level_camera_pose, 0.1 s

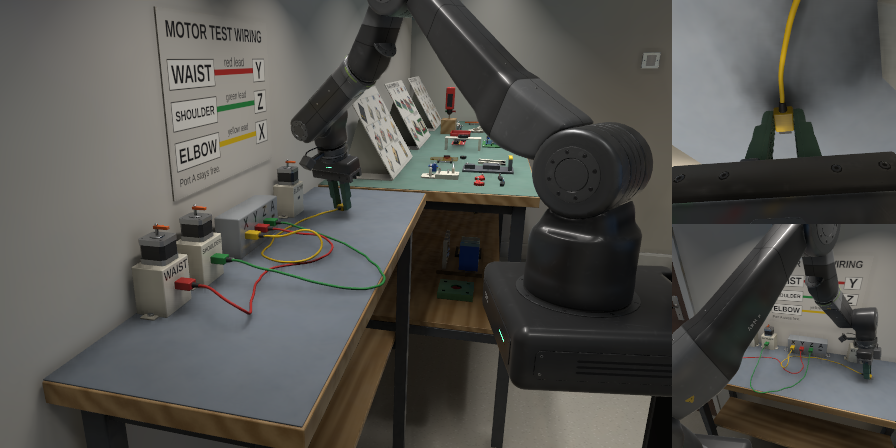R 12 335 1262, 15 97 20, -80 0 60, 19. Camera 362, 0 29 96, 100 1 0
R503584565515597520420500560019

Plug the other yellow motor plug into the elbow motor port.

R503581565512597522411500546000
